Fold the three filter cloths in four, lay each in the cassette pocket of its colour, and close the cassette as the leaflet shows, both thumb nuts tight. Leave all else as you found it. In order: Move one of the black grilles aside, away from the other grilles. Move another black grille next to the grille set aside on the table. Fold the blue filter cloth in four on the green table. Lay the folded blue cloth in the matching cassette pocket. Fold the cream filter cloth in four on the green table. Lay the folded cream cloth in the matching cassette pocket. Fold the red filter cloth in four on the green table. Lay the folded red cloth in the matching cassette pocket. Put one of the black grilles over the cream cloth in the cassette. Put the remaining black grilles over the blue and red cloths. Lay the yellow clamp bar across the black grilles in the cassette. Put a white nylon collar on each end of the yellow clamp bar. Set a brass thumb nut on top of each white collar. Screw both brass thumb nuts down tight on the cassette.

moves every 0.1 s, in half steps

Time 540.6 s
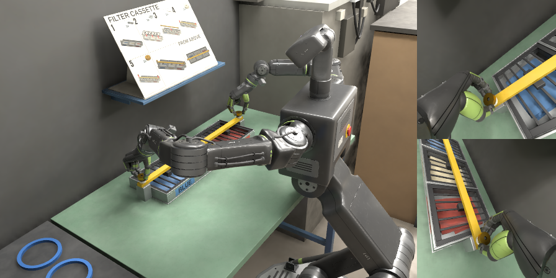C529 R527704686499600499400499492023t515527624i524565625m506566624r490542556l478542551e626657687 L433702563499600500576500435023t515473624i524434625m506435625r490458557l478459552e483638480

R502496498500534500500t503520494m500493497 L502498500500534500500m500507498r500498499l500499499
R500496500500536500500 L502498500500534500500t501484496
R500496500500536500500 L502498498500536500500t501482495i499508498m500508498
R502496498500534500500t503522493i498490497m500492497 L502498498500536500500m500508497e498504502
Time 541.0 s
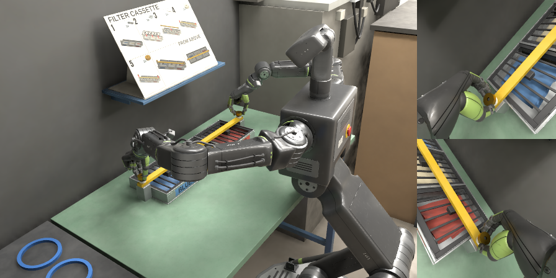C529 R527704686499600499401499515023t515527624i524565625m506566624r490542556l478542551e627657687 L432702563499600500559500420023t515473624i523434625m506435625r490457556l478458551e483640479

R502496498502534500500 L502498500500534500500
R502496500502536500500 L502498500500534500500t501483495
R502496500500536500500t504523493i498489497m500491497e486496503 L504498498500536500500
R500496500500534500500 L504498498500536500500t501484496i499507498m500507498
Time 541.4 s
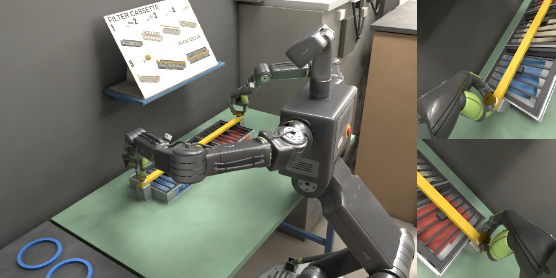C529 R527704686499600500410500543023t515528624i524566625m506566624r490542556l478542551e626657687 L432702563499600500534500406023t515473624i523434625m506435625r490457556l478458551e482642479

R502496500500534500500i498488497 L504498500500534500500
R502496500500536500500 L504498500500534500500
R502496500500536500500t503521493i499489497 L502500500500536498500t501485496
R502496498500534500500t502520494m500492497 L502500500500536498500i500506498m500507497
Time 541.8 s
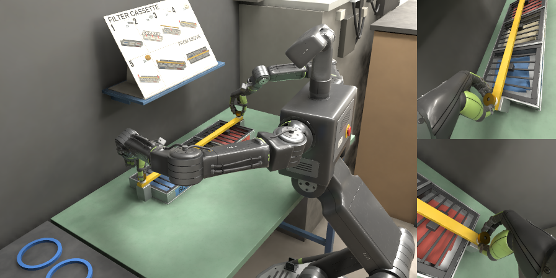C529 R527704686499600500424499565023t515528624i524566625m506566625r490542556l478542551e622657688 L432702563500600500508500400023t514473624i523434625m506435625r490457556l478458551e481645482

R502496498500534500500t502519494i499490497 L504498498500534500500t501486496
R502496498500534500500t502518494m500493497 L504498498500534500500m500506498
R502496498500534500500t503517495i498491497 L504498500500536500500
R502496498500534500500e464498504 L504498500500536500500t502483495i499507498m500508497e488500531
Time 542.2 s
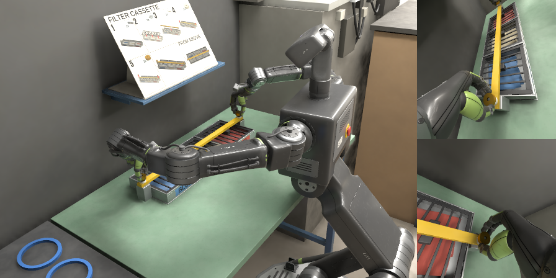C529 R527704686499600500443499582024t515528624i524566625m506566625r490542556l478542551e616658689 L432702563500600501482501402023t514473624i524434625m506435625r490457556l478458551e478647487

R502496500500536500500 L504498500500534500500t502482495i499508498
R502496500500536500500t503519494i498489497m499492497 L504498498498534500500t502481494m500508497
R502496498500534500500t503521494m499491497 L504498498498534500500
R502496498500534500500 L504498500500534500500
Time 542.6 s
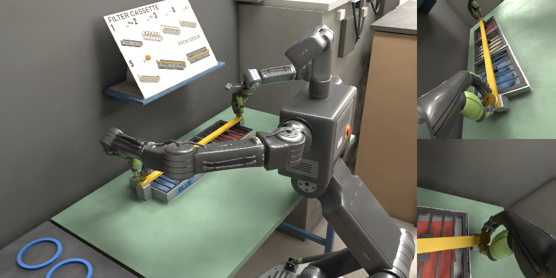C529 R527704686499600500467499594023t516528624i523566625m505566625r490542556l478542551e609658689 L432702563499600501457500410023t514473624i524434625m506435625r490457556l478458551e476648494

R502496500500526500500t503521493 L504498500500528498500
R502496500500512498500
Rt502520494
R502496500500500500500
Rt502518494m501492497
Rt501510498i499494499m500496499 Lt501490498i499504499m500504499
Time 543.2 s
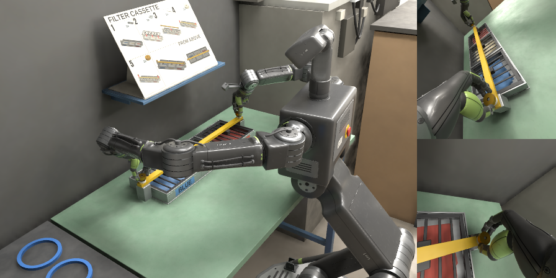C529 R527704686500600501475499597023t515528624i523566625m506566625r490542556l478542551e605659689 L432702563500600501449501414023t514473624i524435625m506435625r490457556l478458551e475649498

Rt500501500i500501500m499500500 Lt500499500i500500501m500501500
Rt500498500i500502500m499502500 Lt500502500i500498500m500498500
Rt500497500i500504500m500504500 Lt500504500i500496500m500496500
Rt500490500i500510500m501511500r500499502l500499501 Lt501509500i500489500m500488500r500501502l500501501
Rt500490500m501509500r500497503l501497503 L502498498t501510500m500488500r500500504l501503503
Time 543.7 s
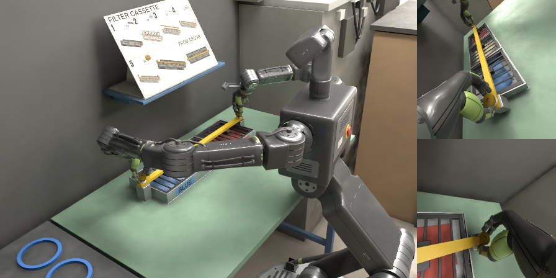C529 R527704686500600501475499597033t515523625i523571626m505571625r490542556l478542551e605659689 L433702563500600501449501414034t514478624i524429625m506430625r490457556l478458551e475649498

Rt500493500r500498506l500499504 Lt501506500m500492500r500501504l500501504
Rr500499504l500499503 Lm500498500r500503504l501501503
Rr500500503l500501504 Lr500503504l501500505
Rr500500502l501499504 Lr500501504
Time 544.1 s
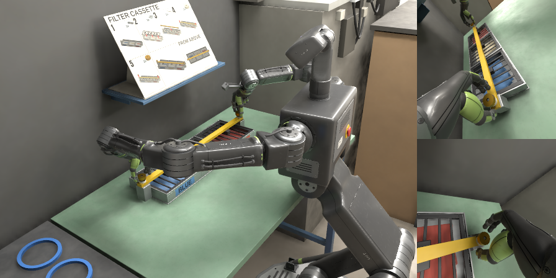C529 R527704686500600501475499597046t515516625i523578626m506577625r490540561l478540555e605659689 L433702563500600501449501414047t515484624i524423626m506422625r490459561l478460555e475649498

Rr500500502l501499504 Lr500499503l500500504
Rr500500502 Lr500500502
R502500498500492500500r500500502 L502498500500492502500r500500502
R502500498500478500500r500500502 L502498500500478502500
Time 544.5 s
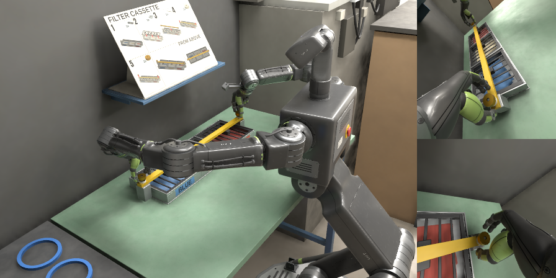C529 R527704686500600500474500597047t515516625i523578626m506577625r490540564l479539559e606659689 L433702563500600501450501413047t515484624i524423626m506422625r490460565l478461559e475649497

R504498500500470500500 L502498498500468500500
R504496500500466500500 L502498498500466500500
R502498500500466502500 L502498498500466500500e510490471
R500498500500466502500 L502498500500466500500
